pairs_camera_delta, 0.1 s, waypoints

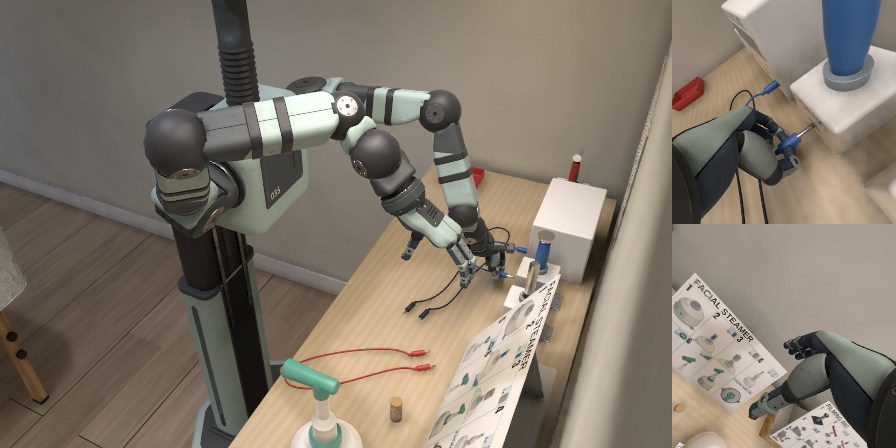R 153 61 928, 4 79 61, 88 26 -39, 81, tips 13 -10 103, 18 89 104, 3 90 105, -11 90 102. L 405 129 1510, 25 91 33, -47 42 -78, 2, tips 15 -28 90, 16 -48 92, 6 -38 53, -8 -36 47. Base. Camera 1073, -4 -79 -61

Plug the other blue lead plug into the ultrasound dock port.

R: position x=+0 y=+0 z=+0 rotation rx=+0.0 ry=+0.0 rz=+0.0 | L: position x=+7 y=+1 z=-2 grip=-2 thumb thumb_x=+3 thumb_y=-22 thumb_z=-15 index index_x=+5 index_y=+22 index_z=-20 middle middle_x=+0 middle_y=+0 middle_z=+0 ring ring_x=+0 ring_y=+1 ring_z=+1 | base forward=+0 left=+0 turn_left=+0.0
